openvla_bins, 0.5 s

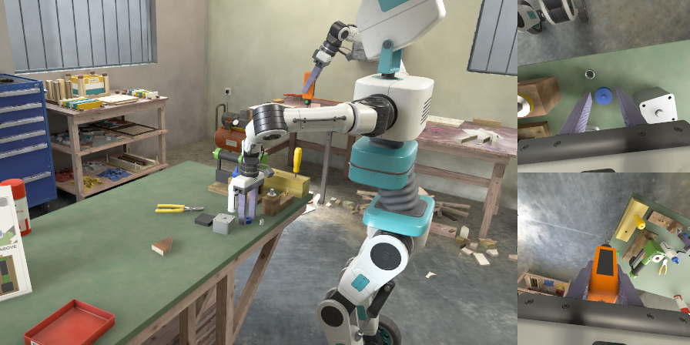R 198 -345 1721, -45 78 43, -32 31 -89, 42. L -40 161 1471, -6 94 34, -52 27 -81, 52. Base. Camera 1429, 5 -94 -35

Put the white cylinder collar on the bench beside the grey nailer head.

128 128 128 128 128 128 63 135 55 125 128 128 127 110 128 128 128
